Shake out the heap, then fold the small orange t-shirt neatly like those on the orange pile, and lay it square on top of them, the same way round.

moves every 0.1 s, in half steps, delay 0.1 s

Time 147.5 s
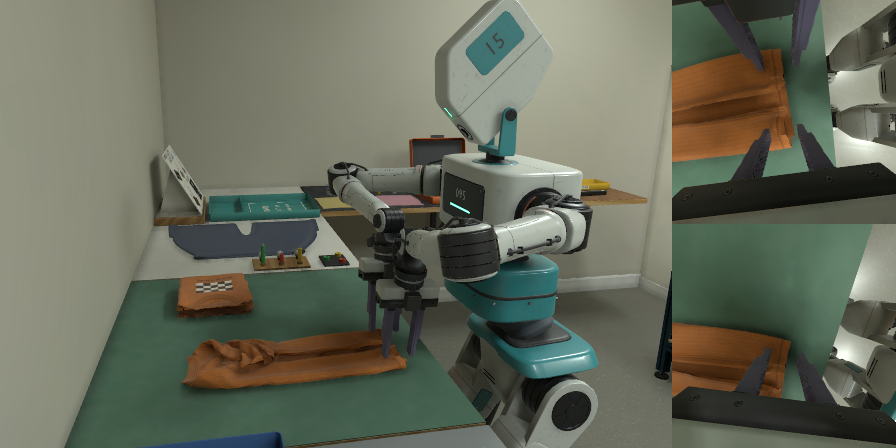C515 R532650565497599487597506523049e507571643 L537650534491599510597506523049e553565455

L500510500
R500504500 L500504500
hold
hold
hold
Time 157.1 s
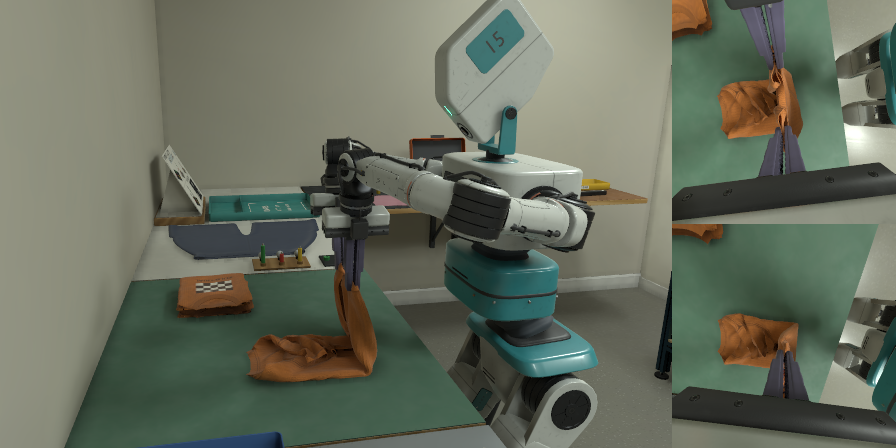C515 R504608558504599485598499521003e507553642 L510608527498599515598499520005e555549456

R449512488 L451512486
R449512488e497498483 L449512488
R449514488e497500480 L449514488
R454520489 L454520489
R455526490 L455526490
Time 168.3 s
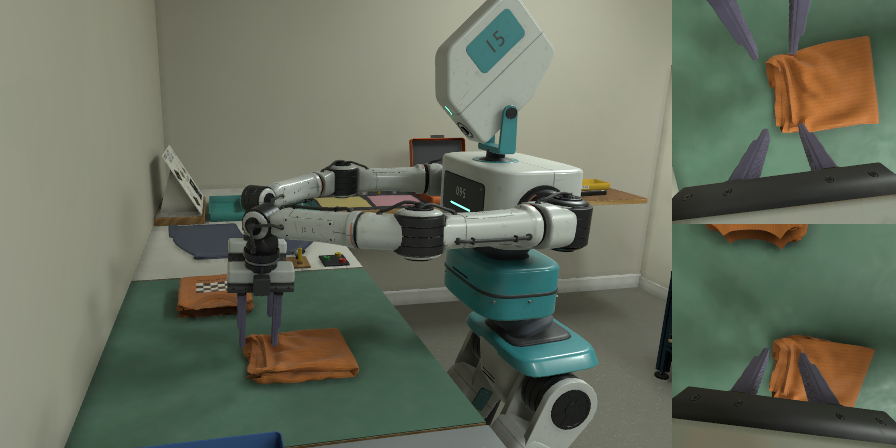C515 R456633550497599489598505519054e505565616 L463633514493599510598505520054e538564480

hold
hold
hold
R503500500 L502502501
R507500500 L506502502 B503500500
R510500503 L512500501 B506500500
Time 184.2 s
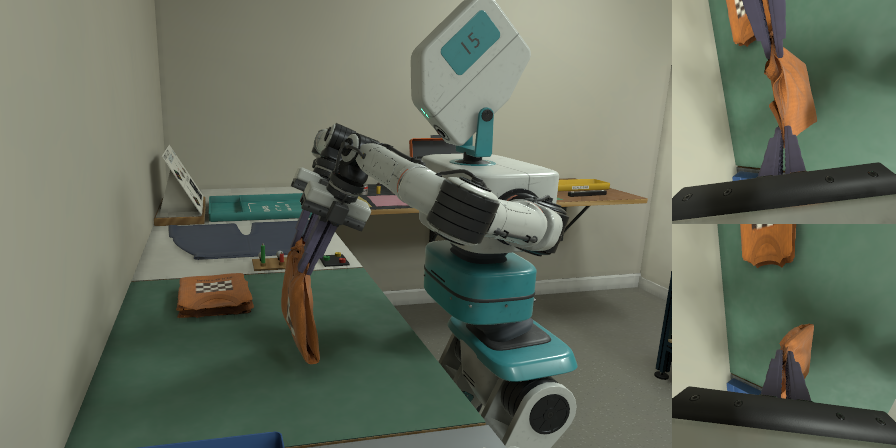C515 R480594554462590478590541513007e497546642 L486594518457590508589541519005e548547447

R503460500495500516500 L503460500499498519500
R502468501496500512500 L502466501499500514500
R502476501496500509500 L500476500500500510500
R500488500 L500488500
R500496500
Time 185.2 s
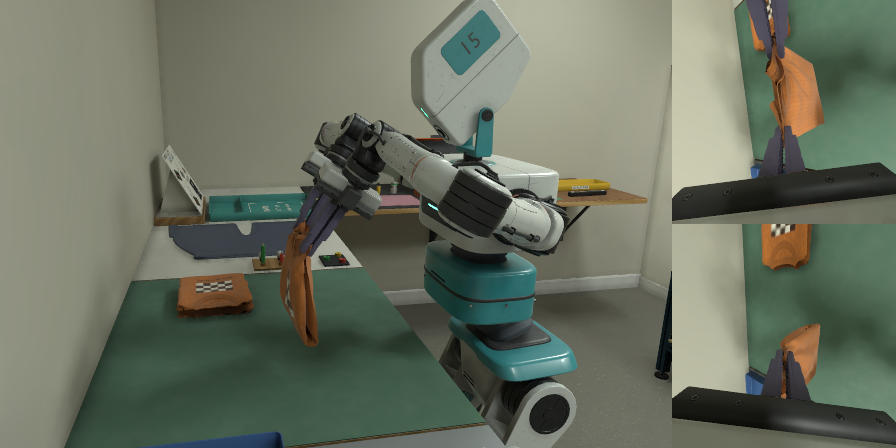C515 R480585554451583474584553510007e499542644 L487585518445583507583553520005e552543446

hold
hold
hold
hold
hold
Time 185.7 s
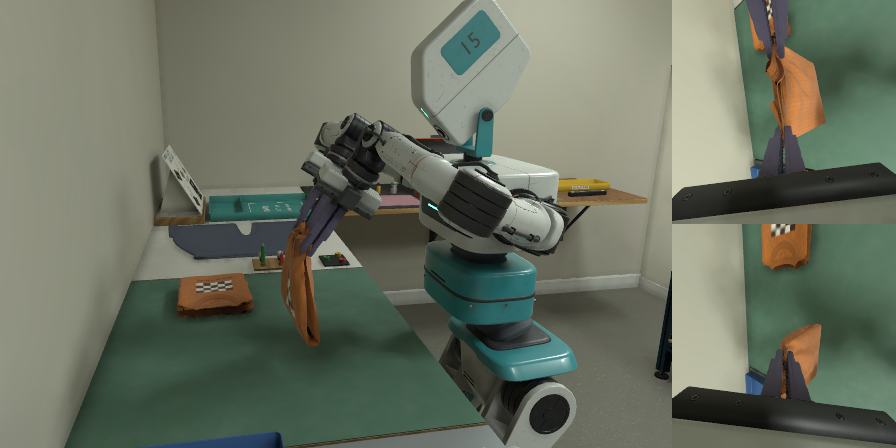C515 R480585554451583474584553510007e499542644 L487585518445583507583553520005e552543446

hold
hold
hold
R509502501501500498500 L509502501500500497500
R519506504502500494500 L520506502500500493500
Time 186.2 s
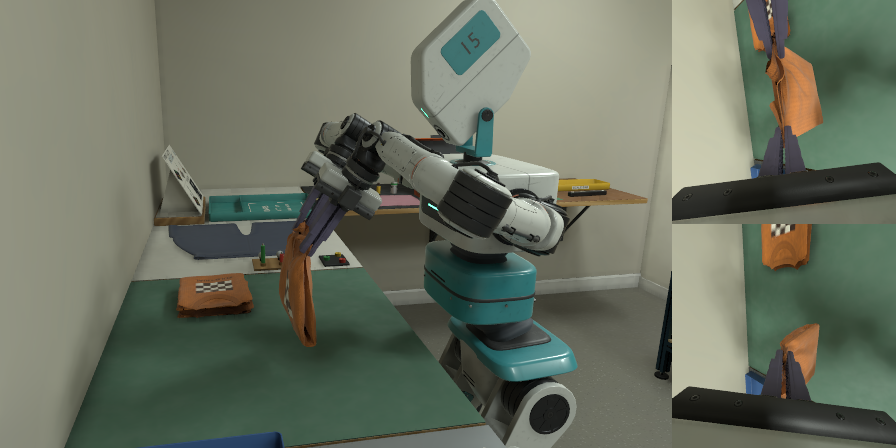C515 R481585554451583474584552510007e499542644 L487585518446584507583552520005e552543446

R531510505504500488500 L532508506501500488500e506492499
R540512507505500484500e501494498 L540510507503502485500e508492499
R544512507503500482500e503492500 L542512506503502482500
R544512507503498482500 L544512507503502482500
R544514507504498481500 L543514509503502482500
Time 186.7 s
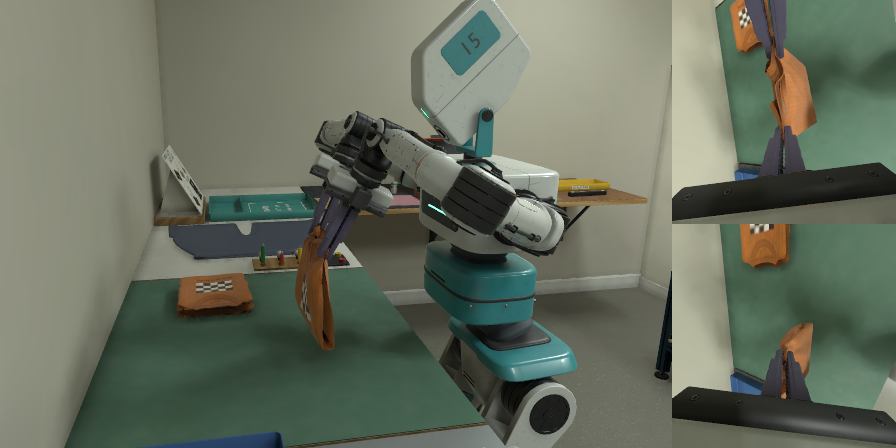C515 R491588555463590476590541512007e499541643 L497588520457590509589541520005e553542445

R544514507504498481500 L543514509503500482500
R542516506505498484500 L542516506501500481500
R541518508505500484500 L542518506501502481500
R541520508506500482500 L541518508503502482500
R541520508506498482500 L540520507503502482500
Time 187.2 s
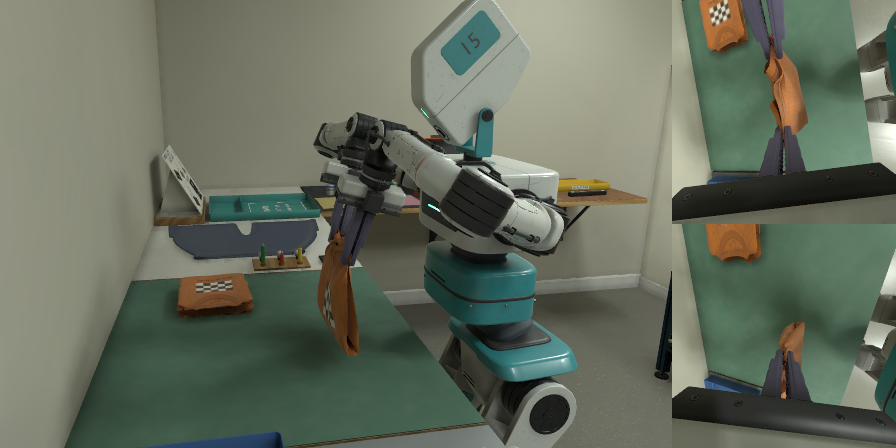C515 R502592557479596480596524515007e498542642 L509592522473596512595525519005e553543445

R540518507504498481500 L540520507502502480500
R539518508503498482500 L540518507501500481500
R530514507503500485500 L532514506501500486500
R522510504503500490500 L524510505501502488500
R512506501
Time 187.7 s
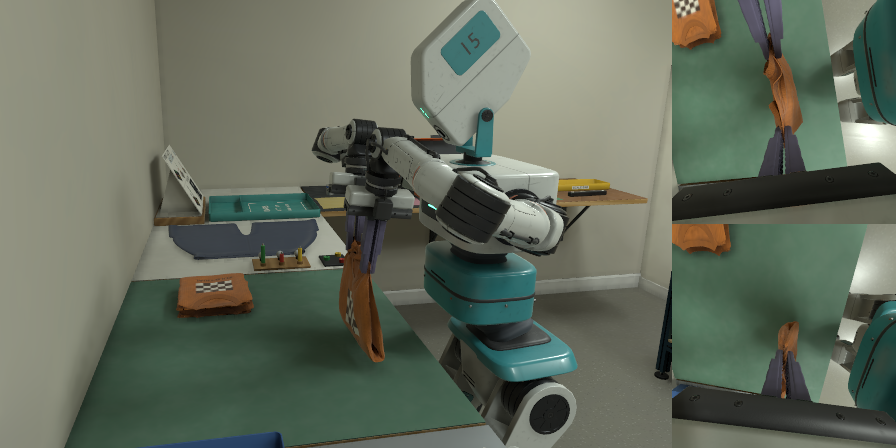C515 R512597559494598483598509516007e497545642 L519597524488598514598509519005e552545445

R504502501501500498500 L503502500
hold
L500500500
hold
hold
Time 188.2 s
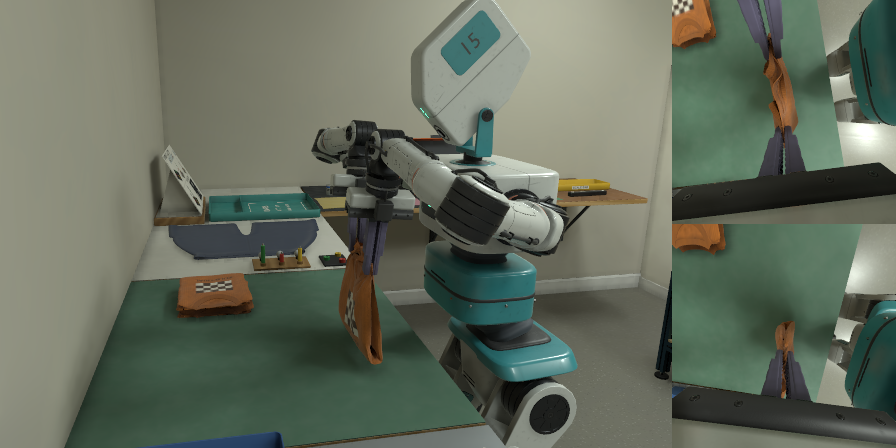C515 R513597559496599484598507517007e497546641 L520597524490599514598508518005e551546445

hold
hold
R496506499501500498500 L496506499500500497500
R488514499501498496500 L491514499499500494500
R484524498502498494500 L484524498500500493500e492508504
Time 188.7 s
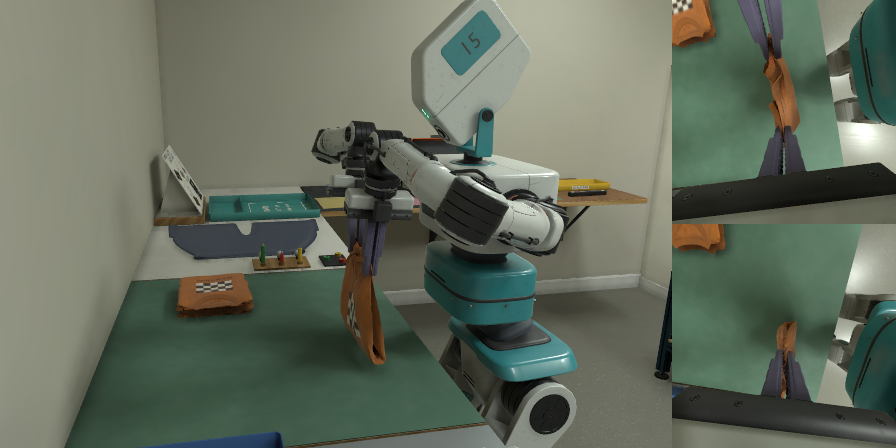C515 R513598559496599484598506517007e496546641 L519598524491599514598506518005e551546446

R480530498503500492500 L480530498501500491500
R478530496503500492500 L478530496500500493500
R475530497503498492500 L476530495499500494500
R475528497504498495500 L475528494499500494500
R474528496502500497500 L474528496499500494500
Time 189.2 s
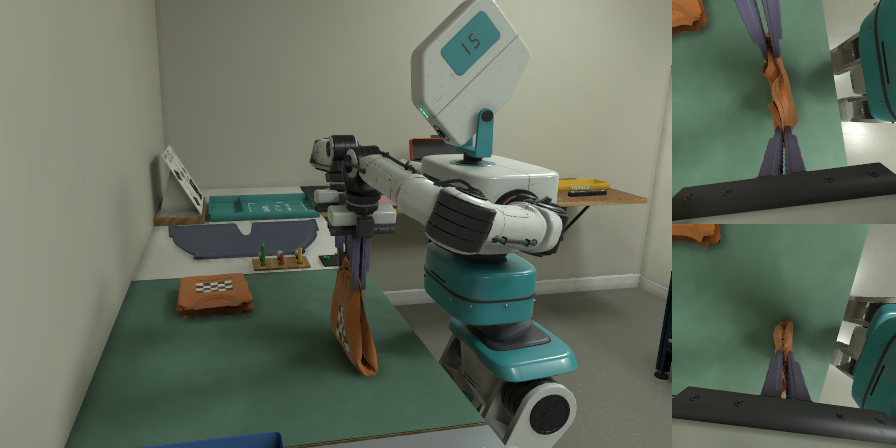C515 R507606558504599487598499518007e495552641 L513606523498599514598499518005e548550447

R474528496 L474528496498500496500
R472528494501500498500 L474526496
R472526494502500497500 L472526494500500497500
R472526494502500497500 L473528493498500496500
R474528496502500497500 L474528496498500496500
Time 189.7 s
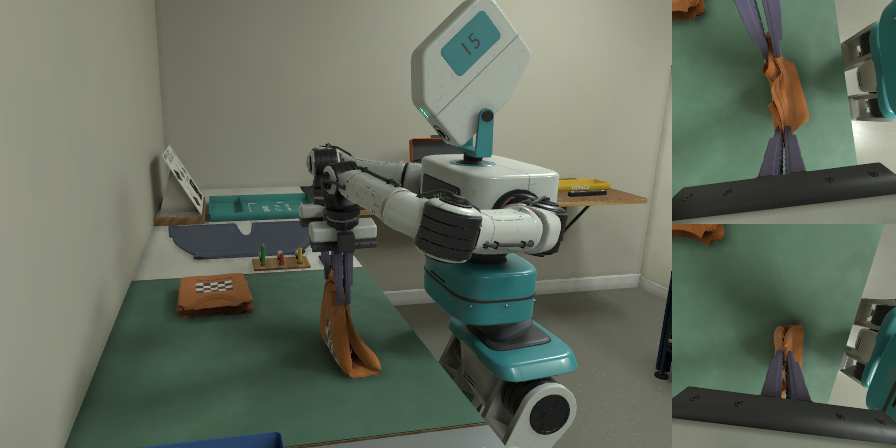C515 R499614557506599489598496518007e494557639 L505614522502599513598495518005e544554449

R474528496e497508490 L474526496500500497500
R474526496503500500500 L474528496500500497500
R474526496504500498500 L472528494500500497500
R474528496502500497500 L472528494498502496500
R474528496501500496500 L474526496499500494500
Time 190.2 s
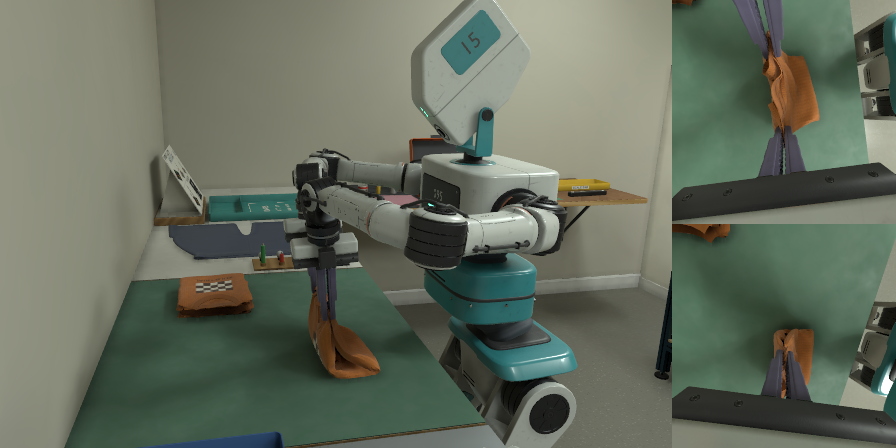C515 R491622555509599492598492518007e493560636 L498622520506599512598492518005e540558452

R474526496501500496500 L474526496501500496500
R472526494502500497500 L475528494500500497500
R472526494502500497500 L475528494498500496500
R474528496504500495500 L474526496499500494500e486504519
R474528496e497512480 L474526496499500494500e486506519
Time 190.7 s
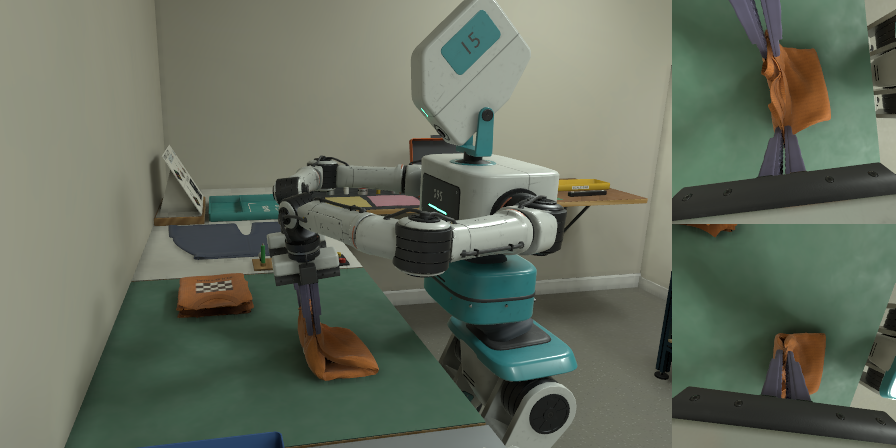C515 R484629554514599494598488518007e492565632 L491630519511599511598487517005e536563457

R474526496502500497500 L471526496
R474524496502500497500 L472528494500500497500
R474528496502500497500 L474528496499500494500
R472528494502498494500 L474526496499500494500
R474528496502498494500 L474526496499500494500
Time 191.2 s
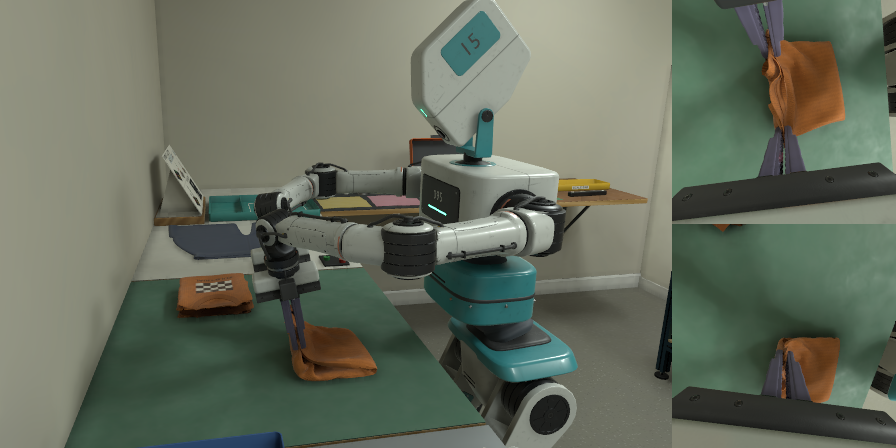C515 R476637553518598496597483518007e491568626 L483637518516598511597482517005e531566463

R474526496504500495500 L475528494499500494500
R474526496504500495500 L474528496500502493500
R474526496502500494500 L474526496500502493500
R474528496502500494500 L474526496499500492500
R472526494503500492500 L474526496499500492500
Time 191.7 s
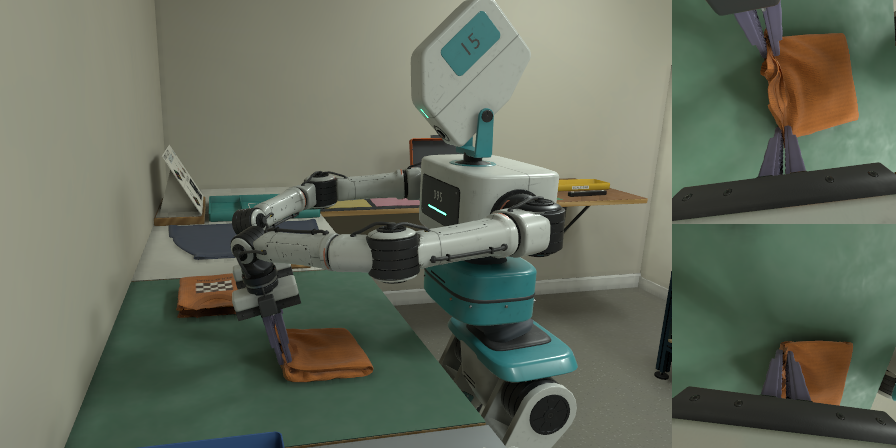C515 R469645551525597499595476518007e491573617 L475645516523597510596475516005e526571473

R474526496503500492500 L475526497500500493500
R481522496502500494500 L479522495500500493500
R487514498502500494500 L485516497
R491508499 L493508500500500497500
L497502498500500500500
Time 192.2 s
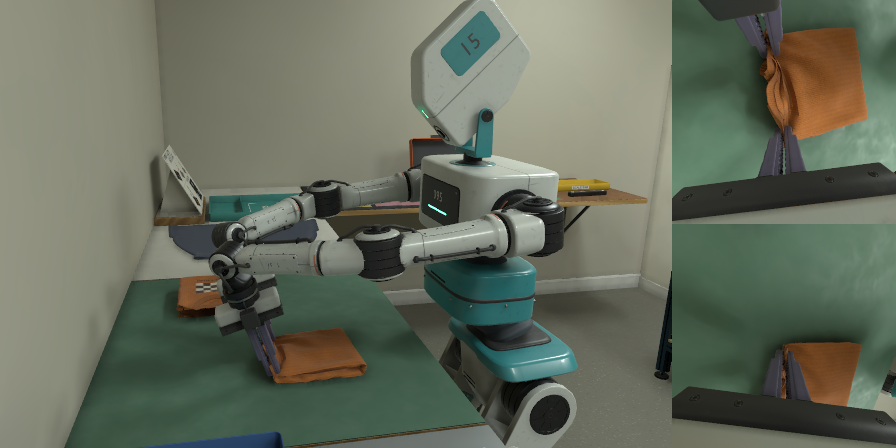C515 R464650550532595501593469518007e494577604 L470651515530595511594469516005e522576487

hold
hold
hold
hold
R497502500499500502513 L496502499500500500515
R493502500499500502525 L491502499499500502527
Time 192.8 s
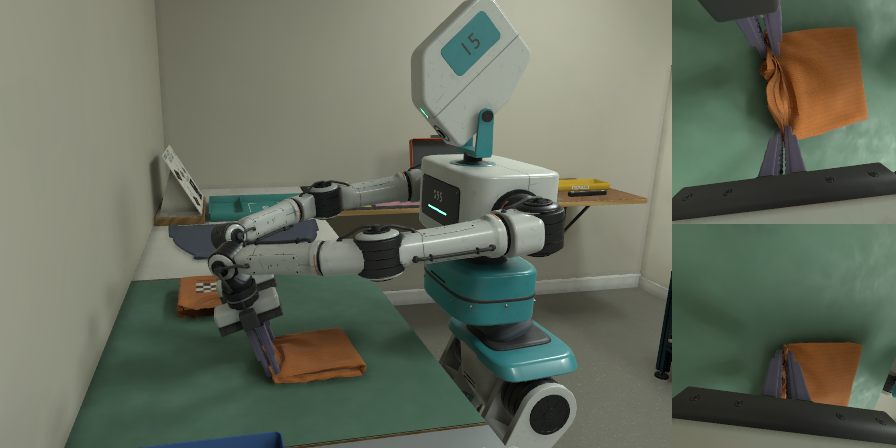C515 R463650550531595501593469518007e494577604 L470651515530595511594469516005e522576488

R488500499 L488500499
R487498498499500504533 L487496498499500504539
R488494496500500507500 L487494498498500506500
R487492498499500509508 L487492498499500509515
R488490496499500509500 L488492499499500509500
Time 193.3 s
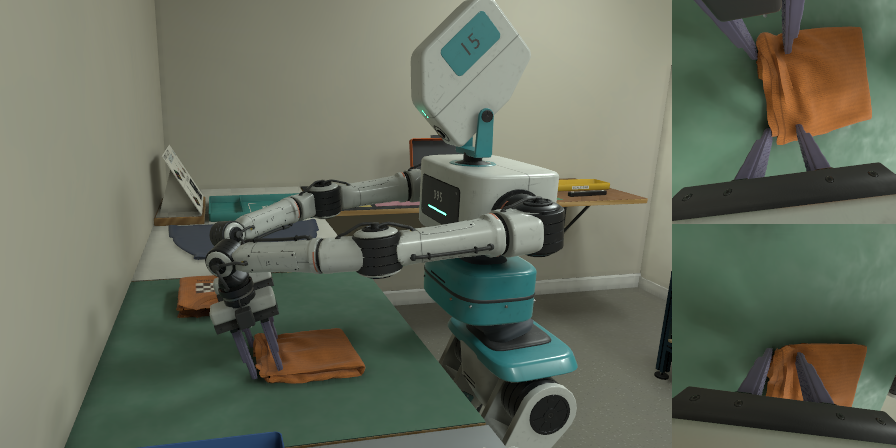C515 R460650550527596500595473518052e494576603 L467650515526596510595473516052e521575490

R491488499499500509500 L490490497499498509500
R493488500499500509500 L493490500499500509500
R496490499499502509500 L497490500499500509500
L500494500
R500498500
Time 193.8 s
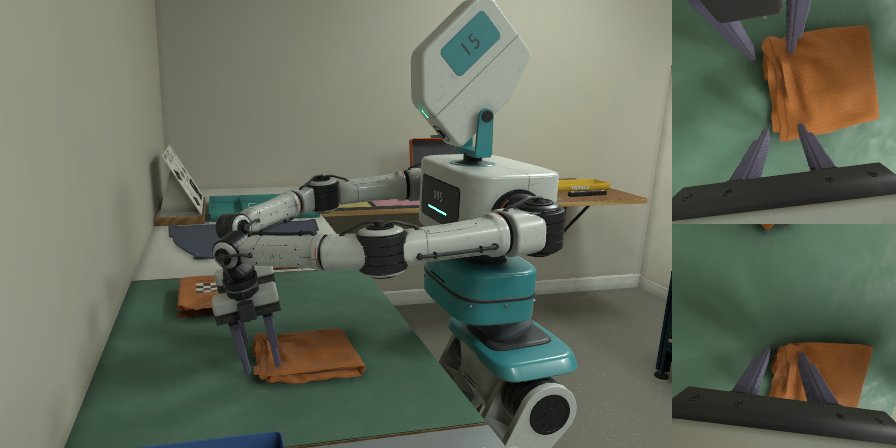C515 R458647549519598499597481518052e493574608 L465647514518598508597481517052e522573483

L500500500
hold
hold
hold
R496502499498498506497 L496502499498500506497e504490488
R491504499497498510500 L491504499497500510494
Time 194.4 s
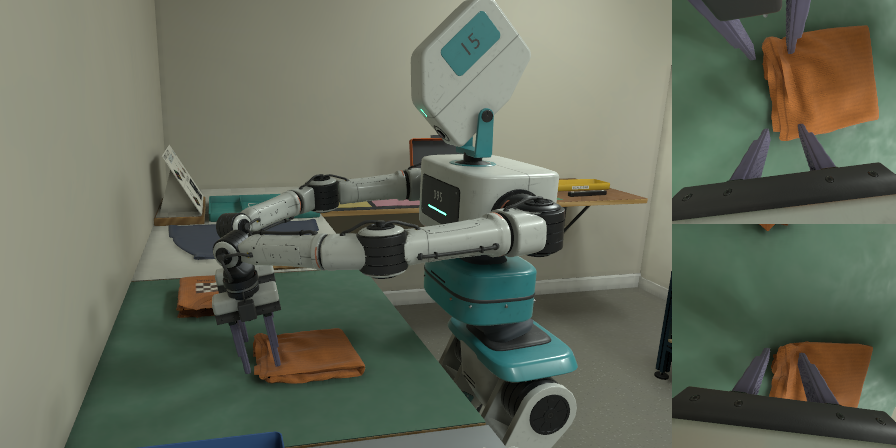C515 R458647549519598498597482518052e492573609 L465647514517598508597482517052e523573483

R488506499498500513500 L490506497499500514500
R488512496497500515497 L487510498498500516500
R492518497497500510500 L491516496497500510500
R497520500 L496520499
R497518500 L499518502
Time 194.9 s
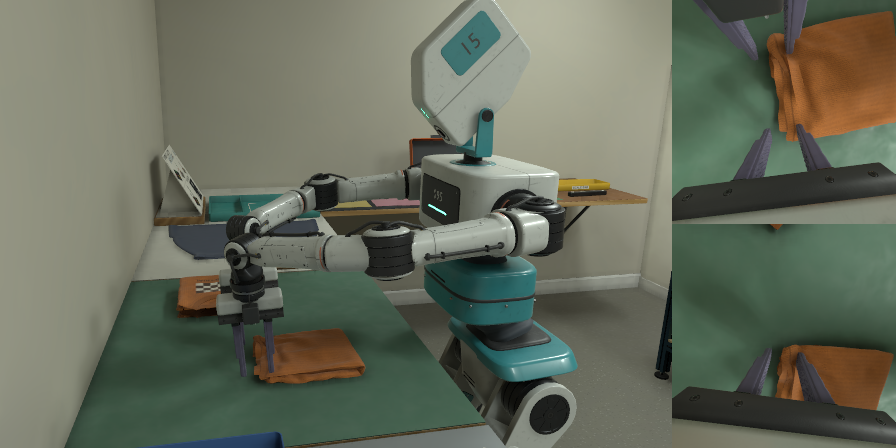C515 R456650549508600496598493519046e492574613 L462650514506600506598493518046e525572477

R498514499 L500514500
hold
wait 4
R500502500 L500502500
hold
L500504500
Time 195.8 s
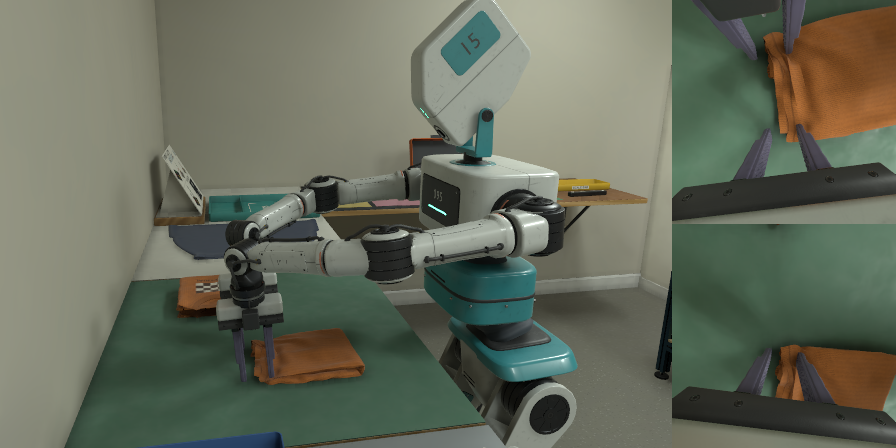C515 R455652549508600496598493519046e492575613 L462652514506600506598493517046e524573477

R500502500 L500506500
hold
R500504500
L500502500
hold
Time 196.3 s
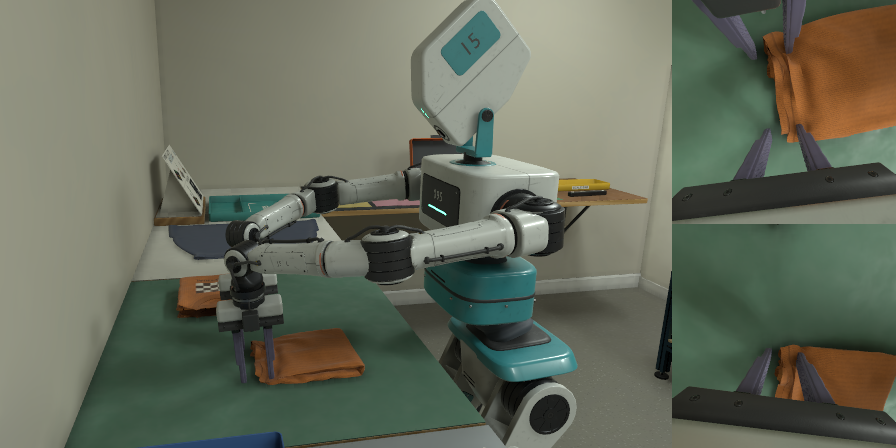C515 R455653549508600496598493519046e492575613 L462653514506600506598493517046e524574478

R500500500
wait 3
L500502500
hold
hold
R500502500
L500504500
R503504500500500500493 L502504501500500500493
R504502501 L504502501
R506502502500500497486 L506502502501500498486
R507502500501500496500 L507502500
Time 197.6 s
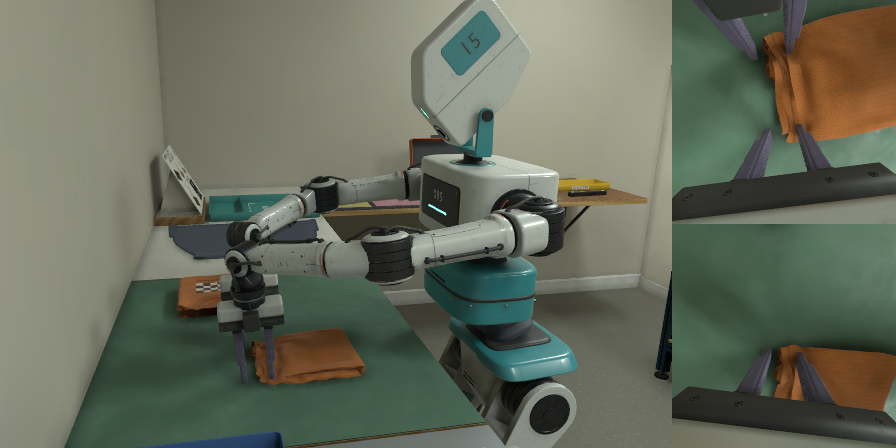C515 R456653549508600496598493519046e492575613 L462653514506600506598493517046e525574477

R507502500501500496492 L509502501501500496480
R507502500 L507502500501500496500
R506502502501500496490 L508504503501500496491
R508502503502500494490 L508502503500500493500
R507504500502500494496 L506504502500500493495
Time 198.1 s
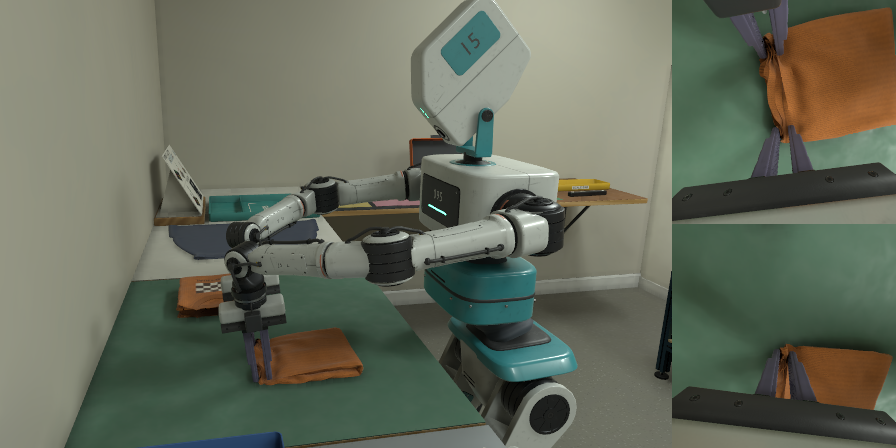C515 R458653549512599497598489519015e492576613 L465653514510599507598489517016e525574477

R507504500502500494500 L508504503502500494500
R507502500501500496494 L509502501501500496494
R509504501500500497494 L509504501500500497494
L506504502
R503502502
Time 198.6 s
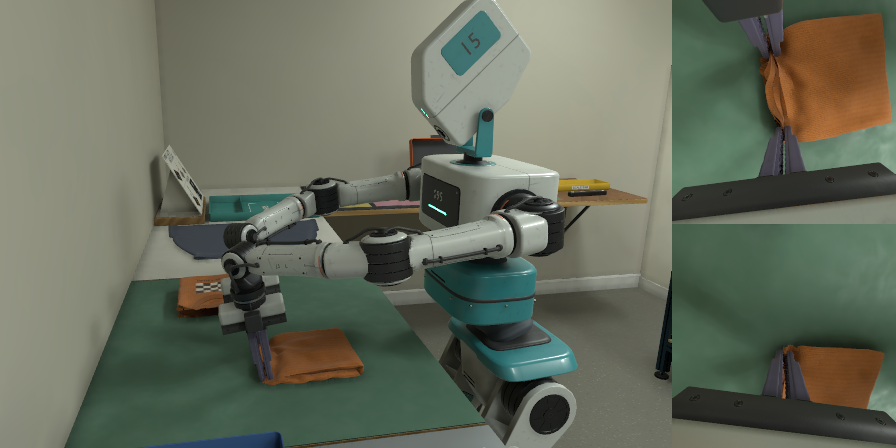C515 R460653550517599497597484519006e492576612 L466653515515599508597484517005e524575479

R502504501
R500504500500500500490
R500504500
hold
hold
R502496501 L504496501
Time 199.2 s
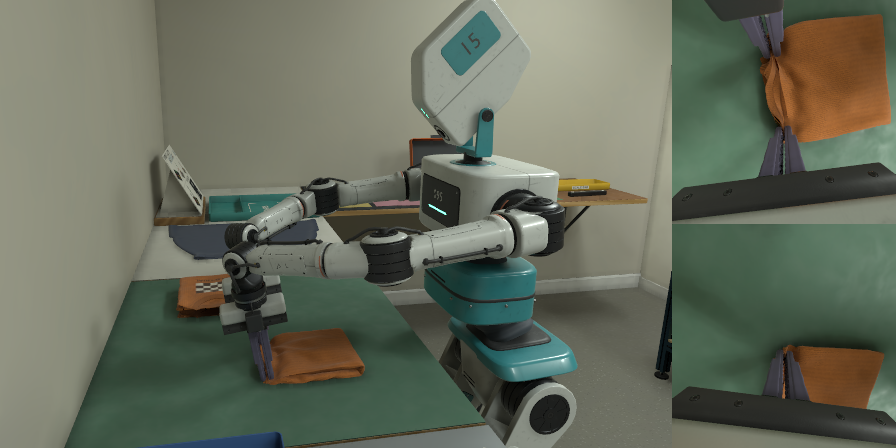C515 R461653550517599497597484519005e492576612 L467653515515599508597484518005e524575479

R505486504 L507486500
R508474503502500501500 L509474501502500501500
R512466501 L512464504
R516462502501502498500 L515462503503502500500
R516464505498502496500 L518462503
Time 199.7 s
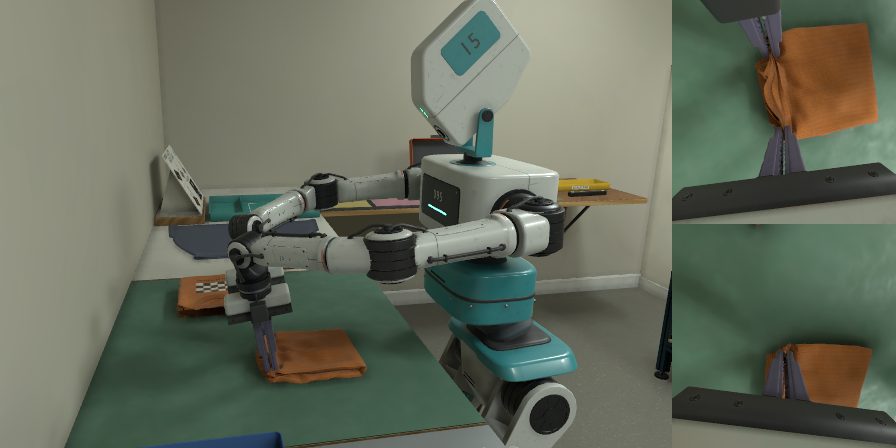C515 R463647550516599498597484518005e492574615 L469647515514599508597485517004e525572475

R519464504 L520464502502500497500
R522464504 L520464502
R522466504498500499500 L522466504504500498500
R519468504497500498500 L522470504
R518476503 L518474503
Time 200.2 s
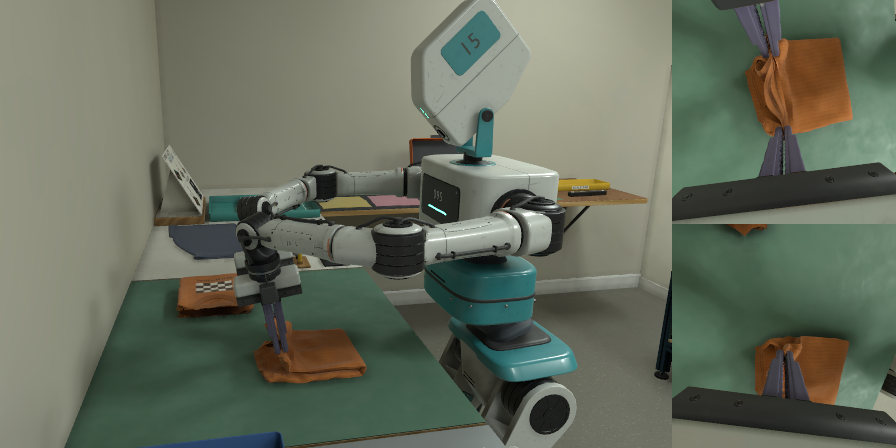C515 R469637551518598496597483518005e491569620 L475637516516598511597483516004e528568469

R513482502 L513482502e507484490
L508492503
hold
R500502500
hold
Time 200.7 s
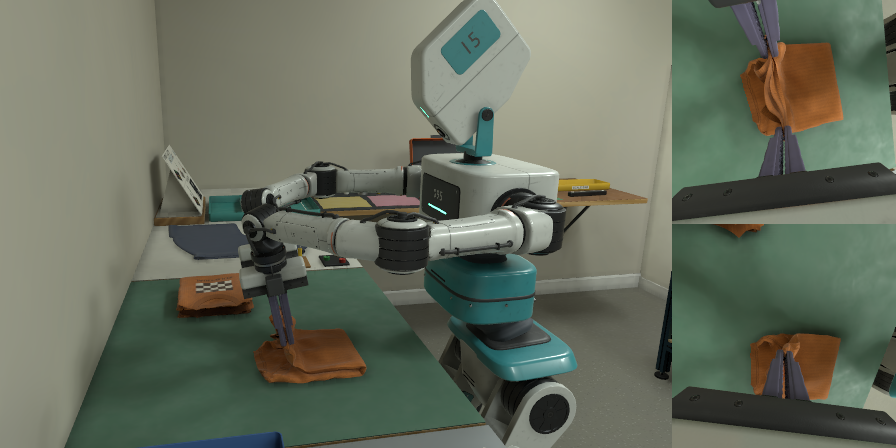C515 R471634552519598495597483518005e491567623 L477634517516598511597482516004e529565467

L500500500502500501500
hold
hold
hold
R507490500 L507490500
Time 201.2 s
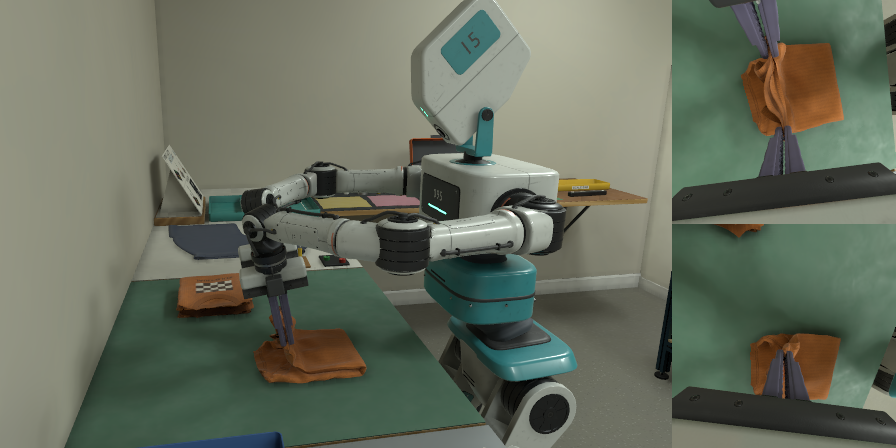C515 R471634552519598495597483518005e491567623 L477634517515598512597483516004e529565466

R516476502498500499500 L513478502
R524462505 L522464504500498500500
R530456507 L530456507
R532454506 L534454505
R535456506499500502500 L534454505502500501500
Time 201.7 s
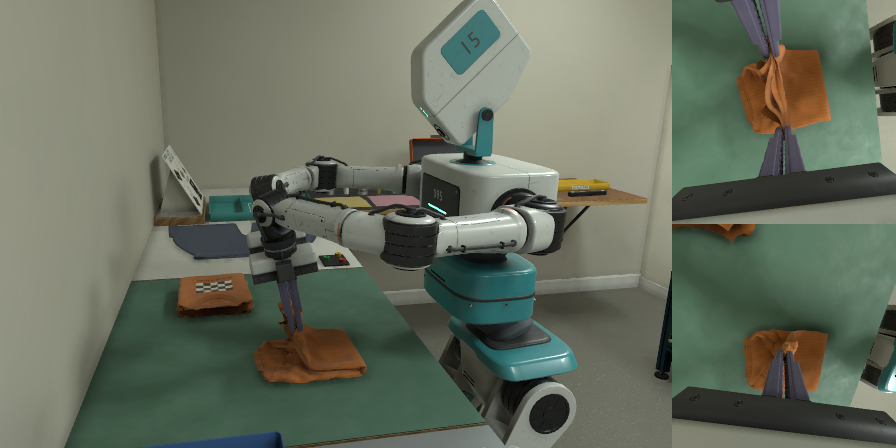C515 R477625553519598494597483518005e491564626 L483625518515598512597483517004e531562463

R537458507498500503500 L537460507500500503500e519474477
R541462508499500504500 L541464508498500506500
R543466509499500504500 L544466507498500506500
R544466507498500506500 L544466507499500504500
R546470509499500509500 L546468509500500507500
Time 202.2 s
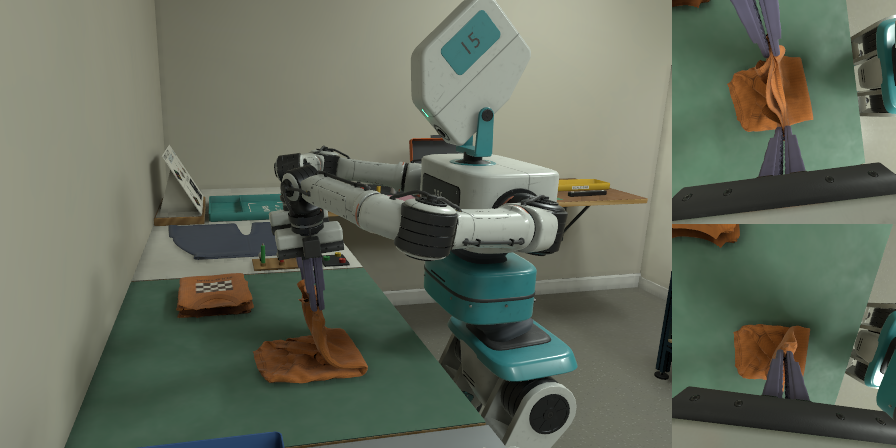C515 R488614555514599493597488519005e492558632 L494615519510599511598488517004e537556457

R549474508499500509500 L547474510499500509500
R549476508499502509500 L549478508497498510500
R546480509500502510500 L547480507497498510500
R539484508499500509500 L540484507500500507500
R528488506498500506500 L528488506499500504500e513484492
